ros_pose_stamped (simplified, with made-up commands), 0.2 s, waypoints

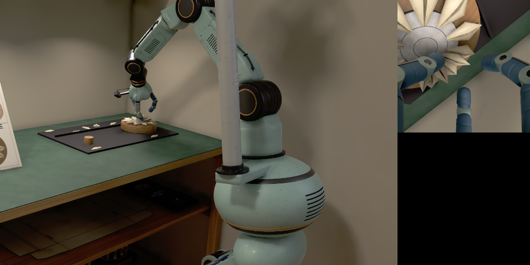R 572 -128 80, 25 -47 -85, 39 -75 53, 45, tips 0 -32 147, 26 15 147, -26 15 147. Base. Camera -804 1252 518, 60 -76 -25, -77 -63 9
pose: {position: {x: 0.5723, y: -0.1277, z: 0.0797}, orientation: {x: 0.933, y: 0.230, z: 0.069, w: 0.267}}
gripper: {position: 0.0454}
thumb: {thumb_x: 0.0000, thumb_y: -0.0324, thumb_z: 0.1474}
index: {index_x: 0.0258, index_y: 0.0151, index_z: 0.1468}
middle: {middle_x: -0.0258, middle_y: 0.0151, middle_z: 0.1468}
base: {forward: 0.0000, left: 0.0000, turn_left: 0.000}

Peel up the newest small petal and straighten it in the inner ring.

pose: {position: {x: 0.5686, y: -0.1274, z: 0.0907}, orientation: {x: 0.933, y: 0.230, z: 0.069, w: 0.268}}
gripper: {position: 0.0448}
thumb: {thumb_x: 0.0000, thumb_y: -0.0309, thumb_z: 0.1469}
index: {index_x: 0.0259, index_y: 0.0151, index_z: 0.1468}
middle: {middle_x: -0.0259, middle_y: 0.0151, middle_z: 0.1468}
base: {forward: -0.0002, left: 0.0000, turn_left: 0.000}
